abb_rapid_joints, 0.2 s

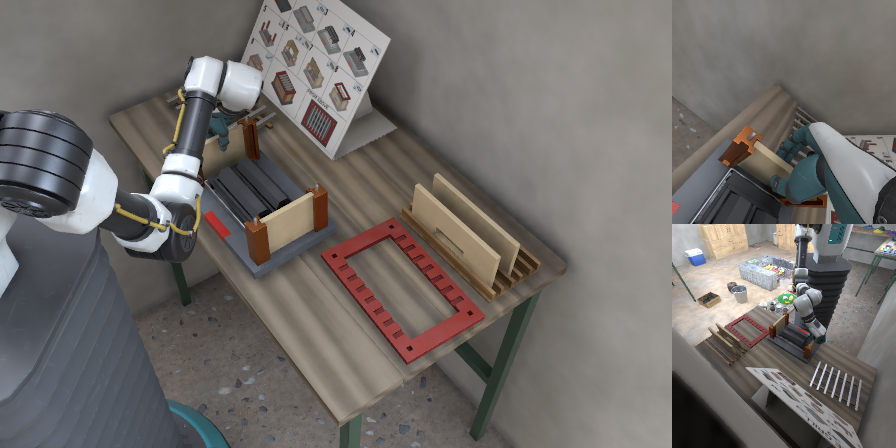R joints 23 5 89 31 -87 -45, 529 -185 118, 1 -1 -100, 65 76 -1, 23, tips 16 27 125, 24 66 125, 7 66 125, -10 41 65, -22 39 58. Torso joints 450. Base. Camera -472 -601 1071, 65 11 -76, 16 -99 0
MoveAbsJ [23.3,5.0,89.2,31.4,-86.6,-45.3], vmax, fine, tool0;
g_MoveTo 23.2;
Set_thumb [15.6,27.5,124.8];
Set_index [23.8,65.6,125.1];
Set_middle [6.7,65.8,125.3];
Set_ring [-10.0,41.0,64.8];
Set_little [-21.8,39.5,58.3];
Set_torso [450.5];
Set_base [0.0,0.0,0.0];

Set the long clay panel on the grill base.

MoveAbsJ [23.8,5.4,91.6,31.6,-88.9,-43.6], vmax, fine, tool0;
g_MoveTo 23.4;
Set_thumb [15.7,27.5,124.8];
Set_index [23.9,66.1,125.2];
Set_middle [6.7,66.5,125.3];
Set_ring [-9.9,40.0,65.8];
Set_little [-21.6,39.5,58.3];
Set_base [-0.1,0.0,0.0];
